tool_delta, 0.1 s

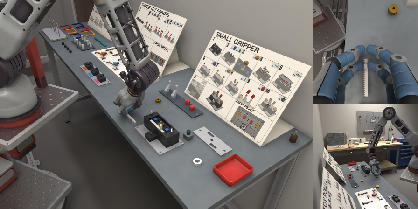R -126 582 833, -33 82 47, 81 -1 59, 1, tips 18 -8 147, 18 9 147, -18 10 148, -18 -11 147. Camera 619, 0 56 83, 100 0 0

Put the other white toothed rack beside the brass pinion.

R502500497500500500499t500502500i500496500m500497499r500502499
